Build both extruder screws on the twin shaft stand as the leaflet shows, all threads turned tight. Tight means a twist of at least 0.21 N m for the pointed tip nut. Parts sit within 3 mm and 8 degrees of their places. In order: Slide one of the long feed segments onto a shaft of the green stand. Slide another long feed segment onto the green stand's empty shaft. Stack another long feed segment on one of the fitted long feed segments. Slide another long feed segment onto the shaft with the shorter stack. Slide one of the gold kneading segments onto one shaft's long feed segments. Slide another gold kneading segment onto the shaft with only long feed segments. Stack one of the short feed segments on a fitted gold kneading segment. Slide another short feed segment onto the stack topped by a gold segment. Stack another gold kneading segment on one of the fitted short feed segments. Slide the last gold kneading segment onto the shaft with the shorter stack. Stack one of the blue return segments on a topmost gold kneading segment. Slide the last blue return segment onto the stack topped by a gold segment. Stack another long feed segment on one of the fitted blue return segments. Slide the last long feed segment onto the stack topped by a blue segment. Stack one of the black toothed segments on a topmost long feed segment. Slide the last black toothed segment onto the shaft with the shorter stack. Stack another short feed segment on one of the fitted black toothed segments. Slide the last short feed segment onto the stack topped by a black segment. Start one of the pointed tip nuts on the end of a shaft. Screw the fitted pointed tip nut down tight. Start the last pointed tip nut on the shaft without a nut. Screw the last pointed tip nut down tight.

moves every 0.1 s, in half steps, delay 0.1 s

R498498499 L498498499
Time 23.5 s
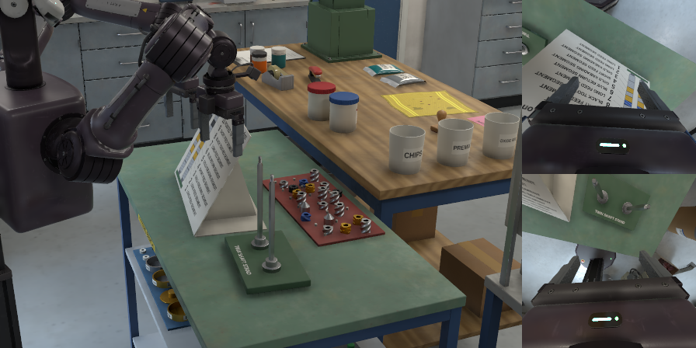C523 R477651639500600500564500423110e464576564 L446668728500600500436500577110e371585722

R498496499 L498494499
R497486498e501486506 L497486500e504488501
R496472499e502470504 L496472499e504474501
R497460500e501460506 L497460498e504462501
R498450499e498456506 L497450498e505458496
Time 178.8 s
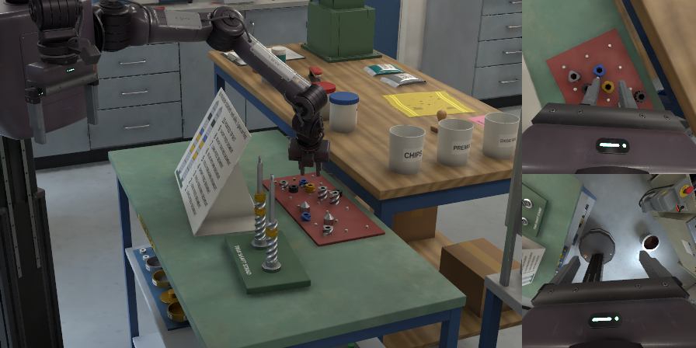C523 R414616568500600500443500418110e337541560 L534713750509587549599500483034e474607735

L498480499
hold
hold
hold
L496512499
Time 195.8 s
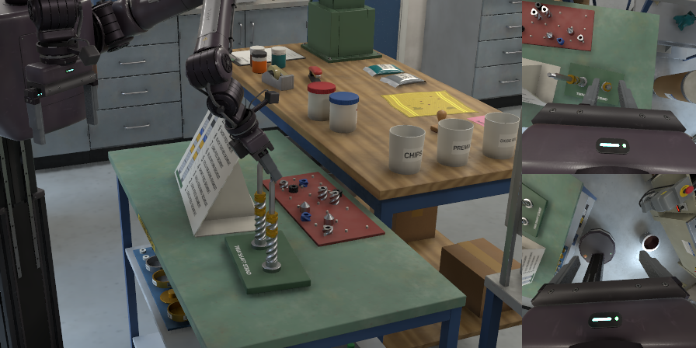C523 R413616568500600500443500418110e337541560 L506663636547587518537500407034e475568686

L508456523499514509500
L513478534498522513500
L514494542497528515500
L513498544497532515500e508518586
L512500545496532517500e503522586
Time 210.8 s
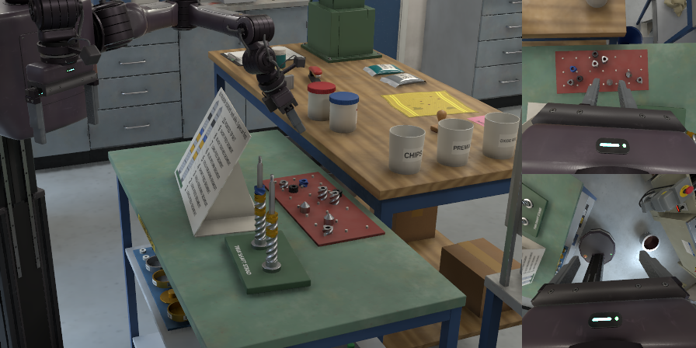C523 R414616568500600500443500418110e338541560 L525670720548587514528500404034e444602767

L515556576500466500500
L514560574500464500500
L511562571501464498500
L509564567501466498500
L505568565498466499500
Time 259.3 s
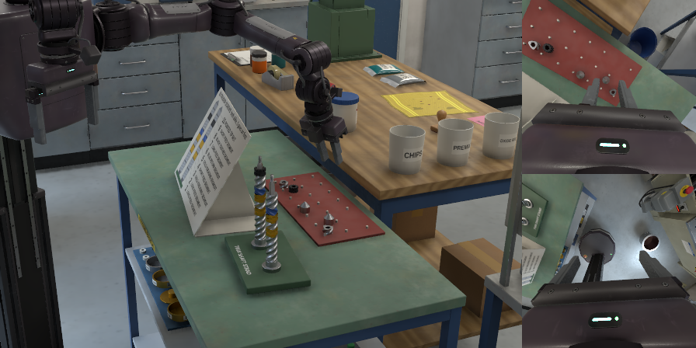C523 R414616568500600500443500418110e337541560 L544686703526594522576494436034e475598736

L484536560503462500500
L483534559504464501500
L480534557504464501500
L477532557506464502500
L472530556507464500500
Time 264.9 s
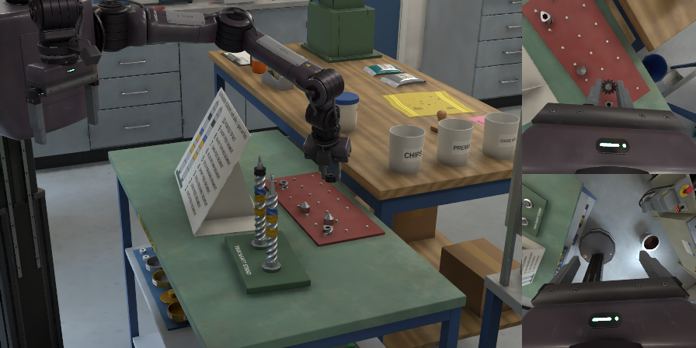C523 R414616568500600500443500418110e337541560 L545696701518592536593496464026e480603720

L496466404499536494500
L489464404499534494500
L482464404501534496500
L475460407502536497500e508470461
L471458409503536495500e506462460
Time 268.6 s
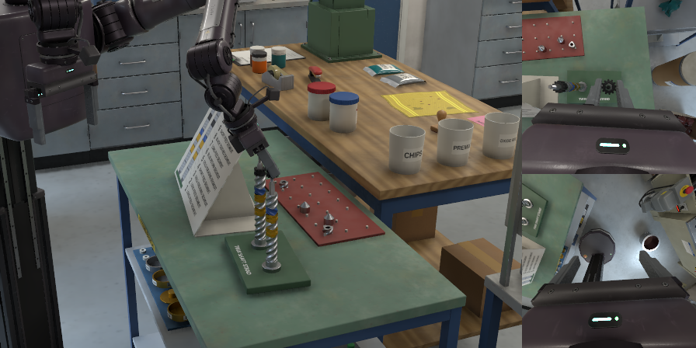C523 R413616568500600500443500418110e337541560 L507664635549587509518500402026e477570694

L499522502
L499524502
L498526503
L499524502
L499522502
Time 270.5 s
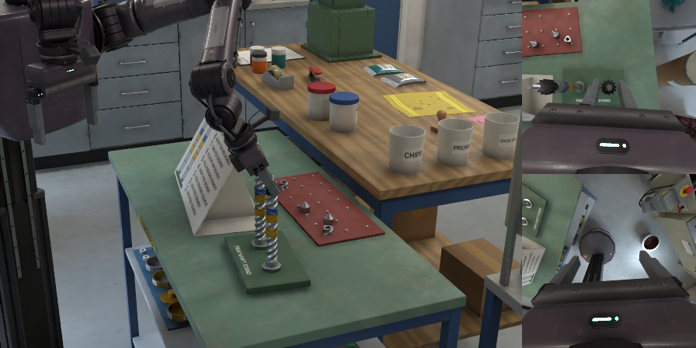C523 R414616568500600500443500418110e337541560 L507675635549587509518500402034e479575691

L499438502
L500420503500502500500
L503426510499506502500e485458528
L509448519498510506500
L518470527497518510500
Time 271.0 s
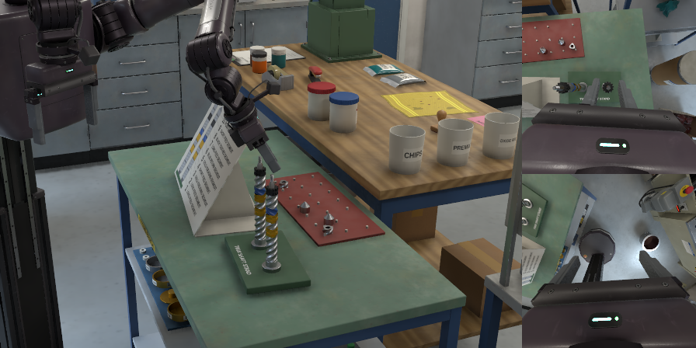C523 R413616568500600500443500418110e337541560 L507659636549587507516500401034e476566697

L525488537496526512500
L529498545495530514500
L528504547496532517500
L528508544496532517500e496540578
L526512543494532515500e496552571
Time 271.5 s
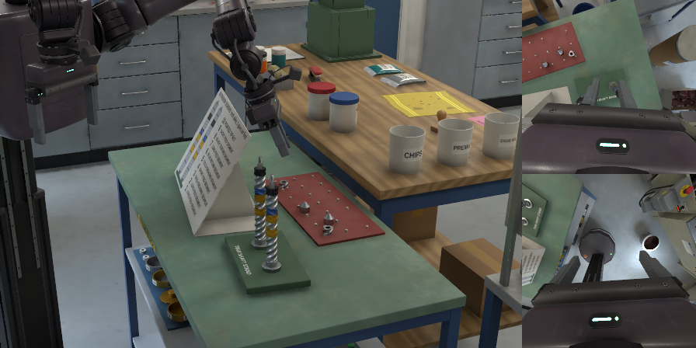C523 R414616568500600500443500418110e337541560 L514656646538592494492497400034e475568719

L526518543494532515500
L524522542496534517500
L523526541497534515500e496536529
L522528538495532514500
L521532539496532517500
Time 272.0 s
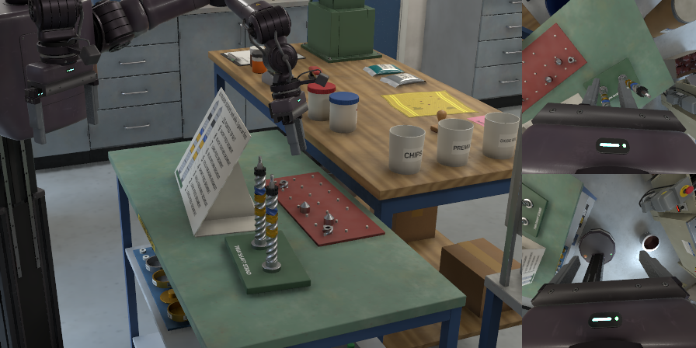C523 R414616568500600500443500418110e337541560 L521661657519596481462489408034e473580734

L521534537496532517500e509526494
L521540537495532511500
L524546539493534500500
L527548538493534490500e499530512
L525554537492532484500
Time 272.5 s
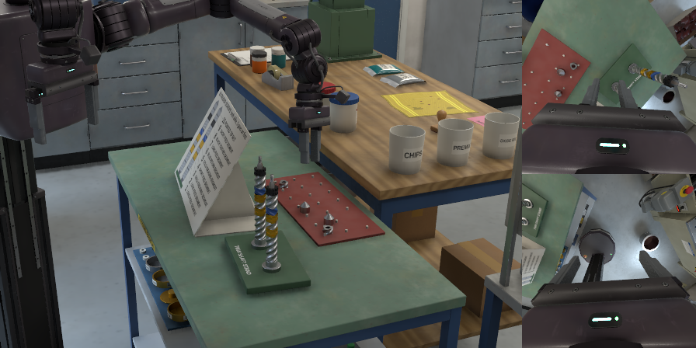C523 R414616568500600500443500418110e337541560 L529672667502596473438480425034e473587736

L525556535490530483500
L526556533491530481500
L522558531491530481500
L520562527491530481500
L519562525491530481500
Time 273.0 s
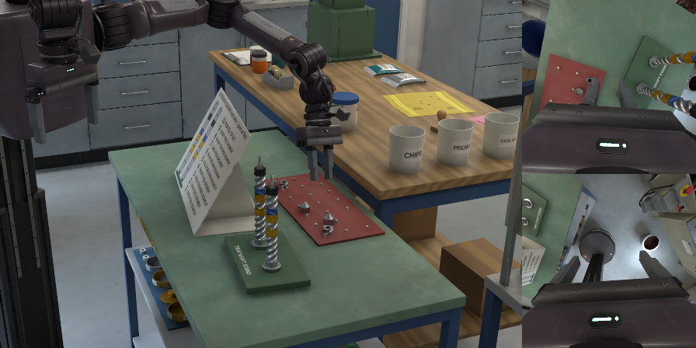C523 R414616568500600500443500418110e337541560 L536688677506593463416485448034e472594740

L515562523491532481500
L513558519490530483500
L511550515492526484500
L506540512494520488500
L501528508496514492500
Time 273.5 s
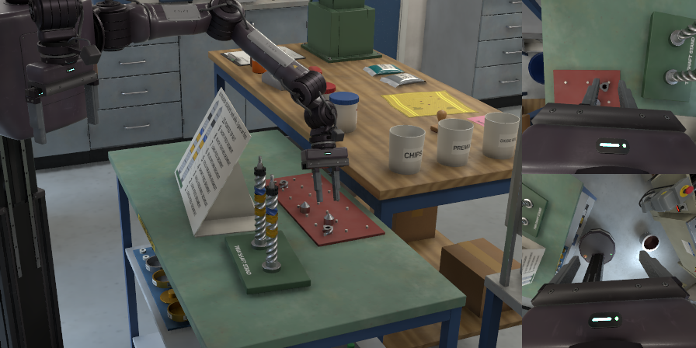C523 R414616568500600500443500418110e337541560 L541705683509588453403496475034e473601738

L499514504497508493500
L499504502
hold
hold
hold
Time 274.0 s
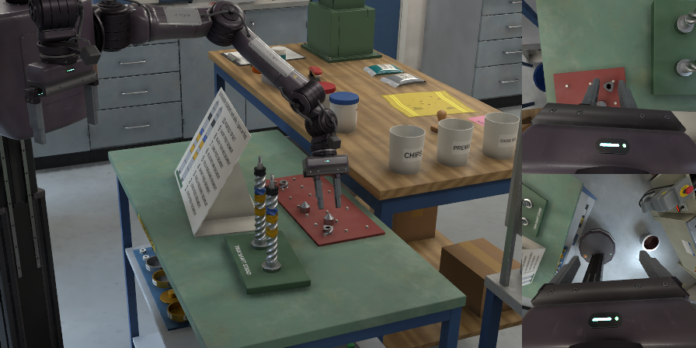C523 R414616568500600500443500418110e337541560 L542710684509587451402501482034e474603737

hold
hold
L497496498
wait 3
L497514500
L496528499
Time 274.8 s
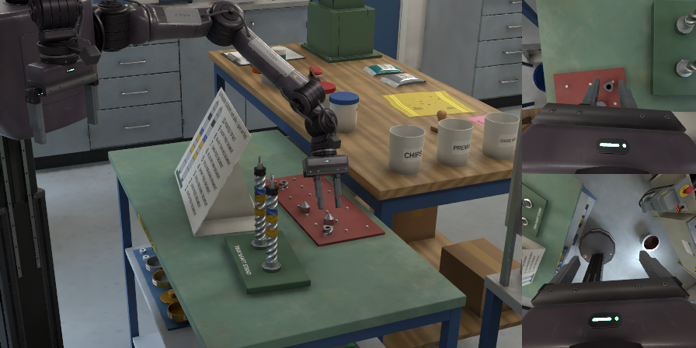C523 R414616568500600500443500418110e337541560 L542710684510587451402501482034e474603737

L497536498
L497538498500500500500
L494538498
L496536499
L496530499
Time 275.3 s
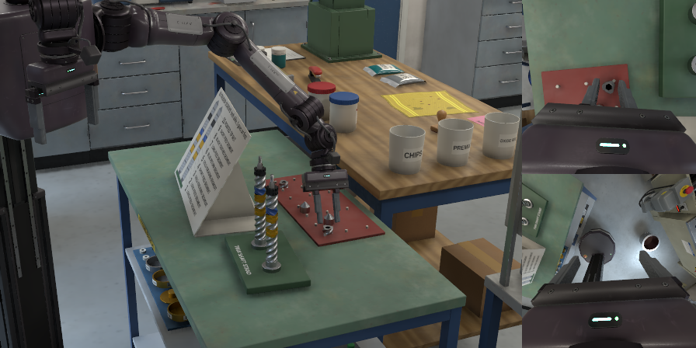C523 R414616568500600500443500418110e337541560 L542721684509587451402500482034e475609732

L496524499
L496512499
L497502500
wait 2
L497498498500500500486
hold
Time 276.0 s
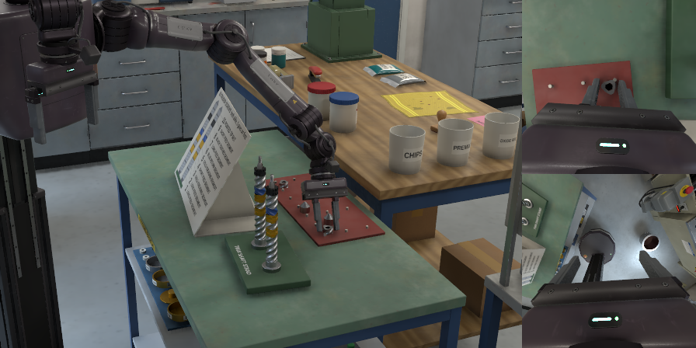C523 R414616568500600500443500418110e337541560 L542726684509587451402500482034e476614729

L497496500
hold
hold
hold
L498494499
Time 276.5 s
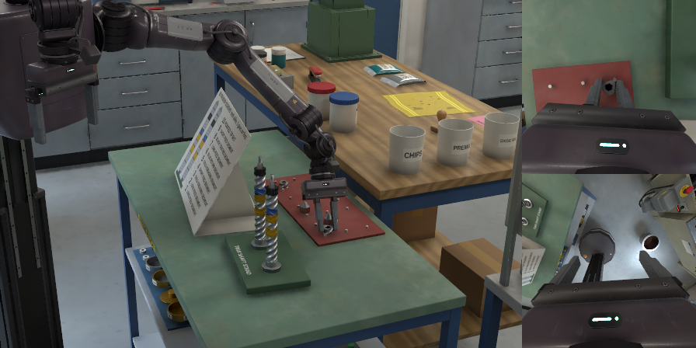C523 R414616568500600500443500418110e337541560 L542726684509587451402500482026e476614729

L498476499500500500490
L496454499
L496436499
L494426498500498500500
L490428490500494500500
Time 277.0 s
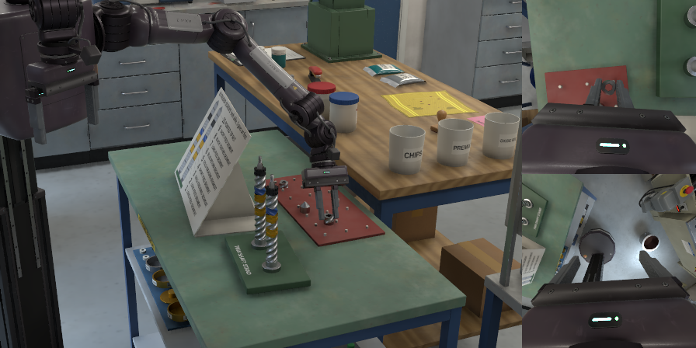C523 R414616568500600500443500418110e337541560 L542715683509587451402500482026e475608734

L485434480500490500500
L478430469500482500500
L471420462500478500500
L466416459500476500500
L462416456500476500500
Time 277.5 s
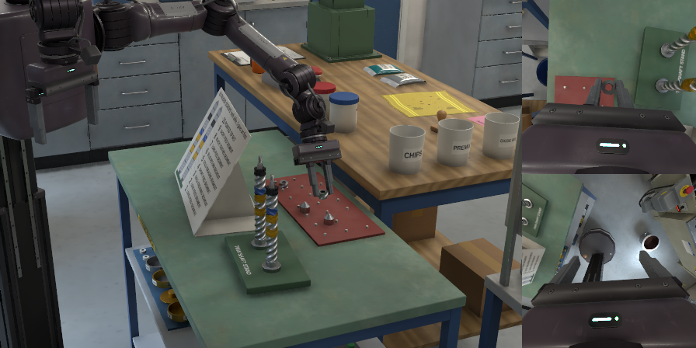C523 R414616568500600500443500418110e338541560 L537695676517586453406501467026e469599745

L457418457499476502500
L452422457499476502500
L447426457500476500500
L443430460502476501500
L434436461502474501500
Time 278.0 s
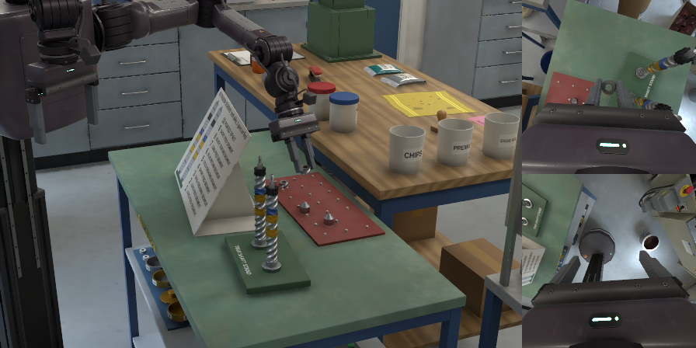C523 R414616568500600500443500418110e338541560 L524674665527586458416500446026e462596753

L429442465500476500500
L432454472500478500500
L439468479500482500500
L452478485500488500500
L467486491499492502500
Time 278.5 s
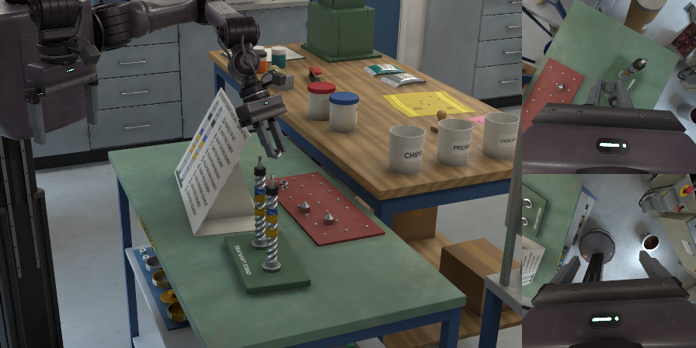C523 R413616568500600500443500418110e338541560 L507662657536586465429501430026e462595753

L482492495
L491498499500498500500
hold
L497498500
L496498502
L490498507
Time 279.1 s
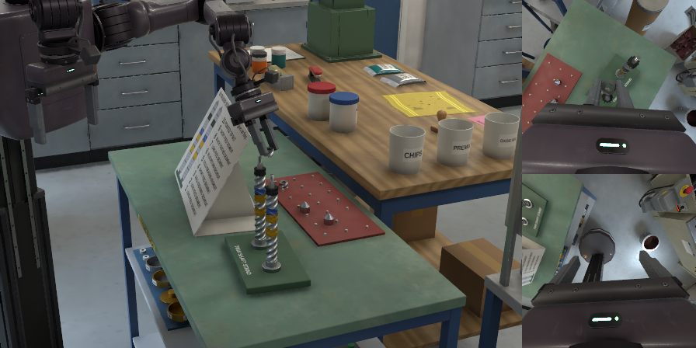C523 R414616568500600500443500418110e338541560 L504661656536587465431500427026e463594753

L484498513
L480498515
L480500515
L484502513
L490504507
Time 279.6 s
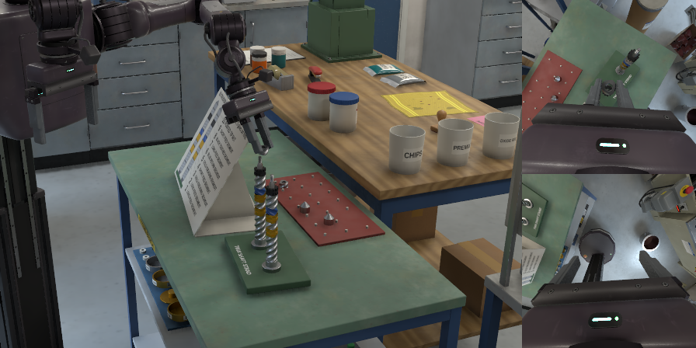C523 R414616568500600500443500418110e338541560 L500661660536586465431500428026e460595756

L493508503
L496512499
L497516500
L497518500
L497520500
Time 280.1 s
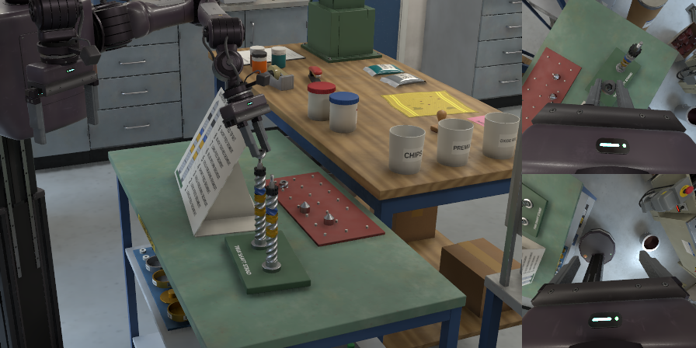C523 R414616568500600500443500418110e338541560 L499664660536587465431500428026e459596757

L497520500
L497518500
L497516500
L497512500
L497506500
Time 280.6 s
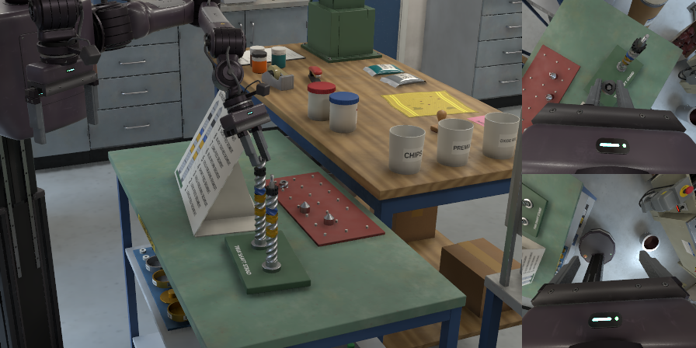C523 R414616568500600500443500418110e338541560 L499670661536587465431500428026e459597757

L497502500
hold
hold
L497500500500502500510
L497500500500502500508
hold
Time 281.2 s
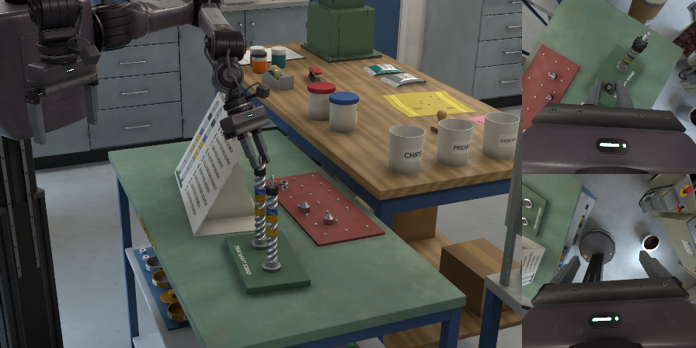C523 R414616568500600500443500418110e338541560 L499671661536586465431500428026e459597757

hold
hold
hold
L498484499
L497462500
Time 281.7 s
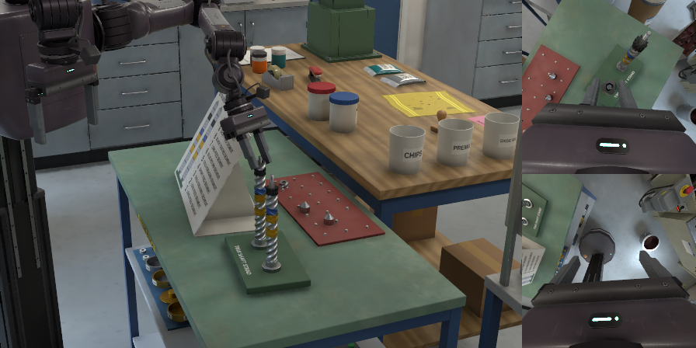C523 R414616568500600500443500418110e338541560 L499671661536586465430500428034e459597757

L499442502500498500500
L503430507500494500500
L509440519499488502500
L519464535499482502500
L529482550498474503500
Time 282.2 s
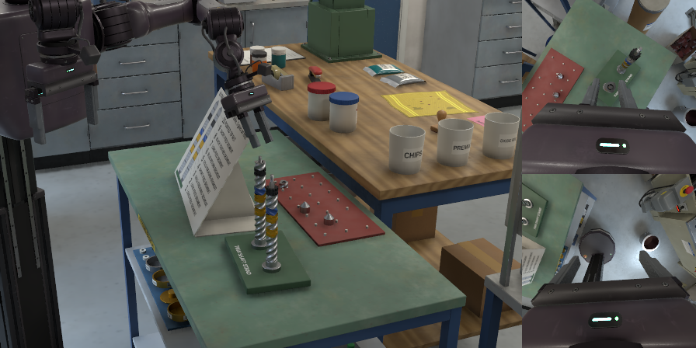C523 R413616568500600500443500418110e338541560 L501657663537586466434499425034e457596758

L534494559497468505500
L537500563497466505500
L535506564497464505500
L534510563497464505500
L532512562498464506500e489510509
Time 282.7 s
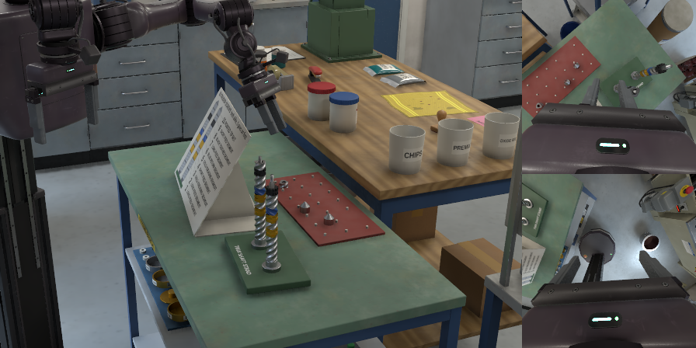C523 R414616568500600500443500418110e338541560 L510655678542587475459494409034e451598763

L529516560497466508500e490510503
L527520558495466507500e490508503
L526524557495464507500e493504503
L523526558497464508500e498502503
L520528555497466508500e501502496
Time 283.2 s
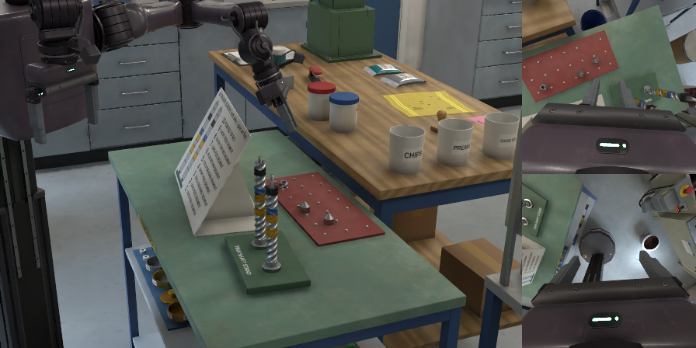C523 R414616568500600500443500418110e338541560 L519661695542590486492488401034e448600765

L516532553496466509500
L515532552496466509500
L513534551499466509500
L512534552501464506500
L510536551502464501500
